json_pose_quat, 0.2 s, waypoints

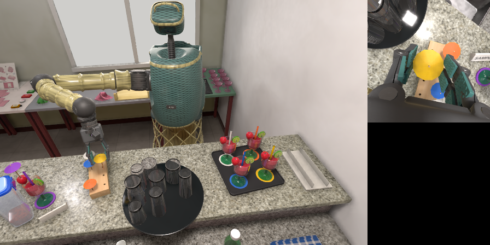R 672 -254 1277, 31 15 -94, 45 -89 0, 53. Base. Camera 1267 190 1954, -79 -8 -61, -9 100 -2
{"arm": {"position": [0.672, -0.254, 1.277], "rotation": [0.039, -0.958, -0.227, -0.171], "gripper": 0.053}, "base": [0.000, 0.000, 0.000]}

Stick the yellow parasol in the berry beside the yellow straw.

{"arm": {"position": [0.659, -0.205, 1.288], "rotation": [0.040, -0.958, -0.228, -0.171], "gripper": 0.050}, "base": [0.000, 0.000, -0.001]}
